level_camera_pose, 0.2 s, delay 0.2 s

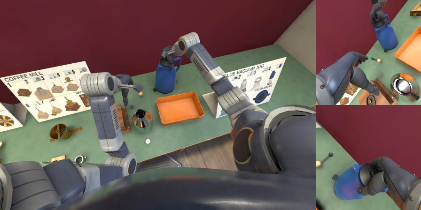R 54 533 569, -1 100 3, -52 -3 85, 76, tips 23 2 125, 20 94 125, 3 92 125, -13 85 122, -27 89 109. L -138 483 323, 0 100 0, -10 0 -100, 96, tips 15 12 123, 21 -106 124, 4 -106 125, -13 -107 122, -28 -104 102. Base. Head -10 62. Camera 751, 0 88 47, 100 0 0
R513633392499600503448497585076t500500500i500500500m500500500r500500500l500500500 L465621331500600500490500400096t500500500i500500500m500500500r500500500l500500500 B500500500 E500500

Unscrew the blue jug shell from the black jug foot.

R514639392498600501426498567060t495538496i500477500m501490499r501500500l500501500 L465621331500600499490500400096
